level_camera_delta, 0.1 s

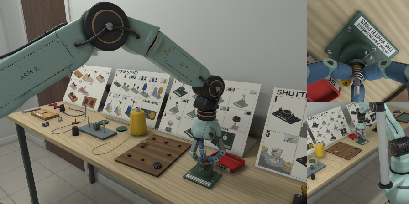R 162 400 667, 0 100 -1, -90 0 44, 17, tips 0 -17 132, 14 8 132, -14 8 132. Camera 459, -1 28 96, 100 2 0

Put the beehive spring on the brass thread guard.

R500501500500500500485t500501500i499500500m501499500
